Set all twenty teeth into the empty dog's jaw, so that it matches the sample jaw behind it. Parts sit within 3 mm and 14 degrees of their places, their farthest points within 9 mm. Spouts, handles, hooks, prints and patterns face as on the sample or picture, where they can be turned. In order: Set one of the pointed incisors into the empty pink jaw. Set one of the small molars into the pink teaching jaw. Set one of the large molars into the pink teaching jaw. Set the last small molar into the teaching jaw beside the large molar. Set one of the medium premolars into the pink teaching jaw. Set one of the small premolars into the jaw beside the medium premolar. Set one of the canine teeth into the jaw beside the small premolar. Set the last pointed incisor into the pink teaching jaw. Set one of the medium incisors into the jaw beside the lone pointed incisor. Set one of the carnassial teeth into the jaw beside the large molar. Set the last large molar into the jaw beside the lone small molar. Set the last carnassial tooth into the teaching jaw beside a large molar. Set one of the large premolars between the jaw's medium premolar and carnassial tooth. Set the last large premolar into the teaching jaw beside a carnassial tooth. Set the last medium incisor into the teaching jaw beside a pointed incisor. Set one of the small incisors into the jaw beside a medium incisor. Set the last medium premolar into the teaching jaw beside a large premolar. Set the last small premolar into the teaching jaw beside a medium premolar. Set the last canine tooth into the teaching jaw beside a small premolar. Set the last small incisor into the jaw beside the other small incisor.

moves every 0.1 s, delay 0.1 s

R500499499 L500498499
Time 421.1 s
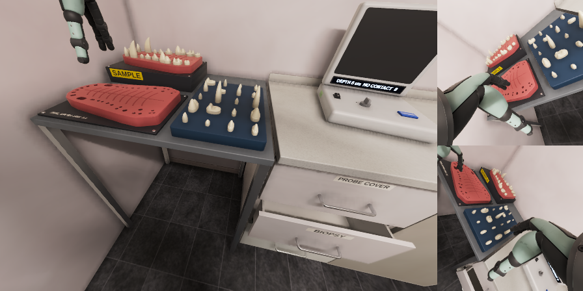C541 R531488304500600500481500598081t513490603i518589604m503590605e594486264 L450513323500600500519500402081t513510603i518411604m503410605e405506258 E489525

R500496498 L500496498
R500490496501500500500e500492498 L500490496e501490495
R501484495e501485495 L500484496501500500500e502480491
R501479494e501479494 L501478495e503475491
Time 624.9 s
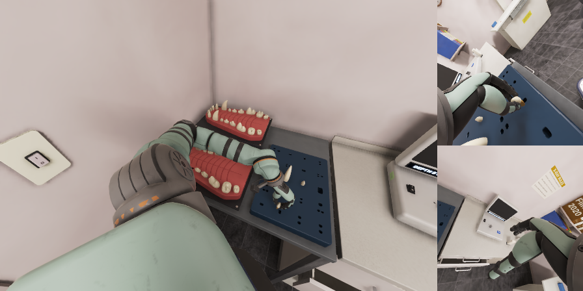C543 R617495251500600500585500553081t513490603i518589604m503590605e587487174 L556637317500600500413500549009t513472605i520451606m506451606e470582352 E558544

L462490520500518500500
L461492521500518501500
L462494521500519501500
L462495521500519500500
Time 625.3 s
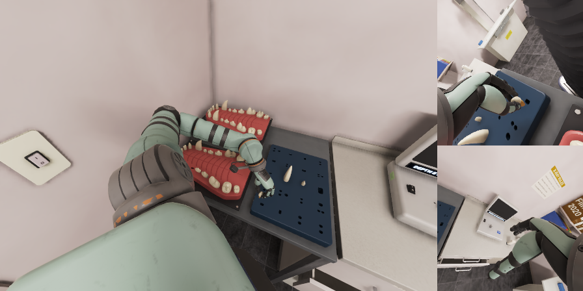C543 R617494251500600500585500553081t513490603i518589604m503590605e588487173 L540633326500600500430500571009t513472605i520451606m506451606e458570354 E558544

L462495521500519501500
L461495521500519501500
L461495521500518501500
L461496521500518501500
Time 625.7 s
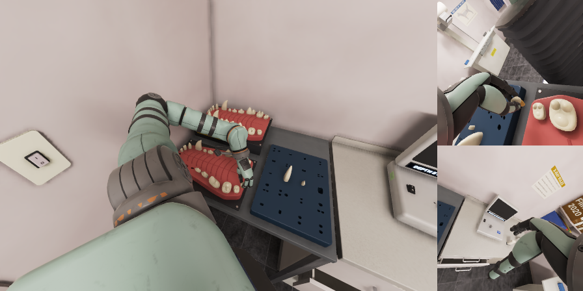C543 R617495251500600500585500553081t513490603i518589604m503590605e588487174 L523631335501600500453500588009t513472605i520451606m506451606e449559353 E558544

L461496521500519500500
L461495520500519501500
L461495521501519501500
L461496521501519501500
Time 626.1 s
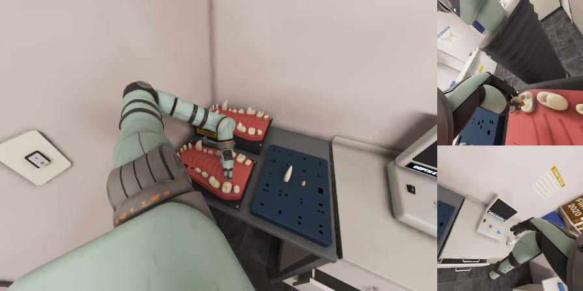C543 R617495251500600500585500553081t513490603i518589604m503590605e588487174 L506629344501600500479500598008t513472605i520451606m506451606e444550352 E558544

L460496520500519501500
L460496520500519501500
L460497521501519501500
L461499521501518501500
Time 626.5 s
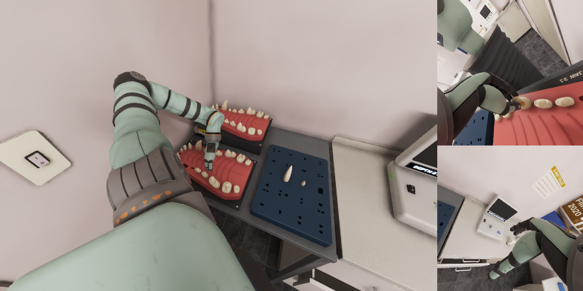C543 R617495251500600500585500553081t513490603i518589604m503590605e588487174 L489628354501600500508500600008t513472605i520451606m506451606e442543350 E558544

L462502520501518501500
L465505518501517501500
L470508515500514501500
L478511511500511501500t500491497i499505498
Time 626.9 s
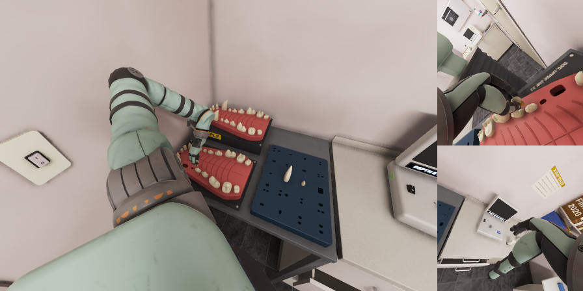C543 R617495251500600500585500553081t513490603i518589604m503590605e588487174 L473630362501600500533500594008t513472605i520451606m506451606e441540349 E558544

L485514507501507501500
L492512503501504501500
L496509500
L499504499
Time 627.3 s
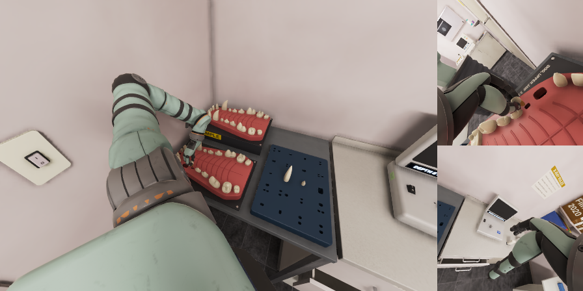C543 R617494251500600500585500553081t513490603i518589604m503590605e588487173 L468636365500600499542501591008t513472605i520451605m506451606e441544349 E558544

L500500498
hold
hold
L500501498t500490497i499506498m499505498
L500503498501502500500t501484495i498508498m499508497
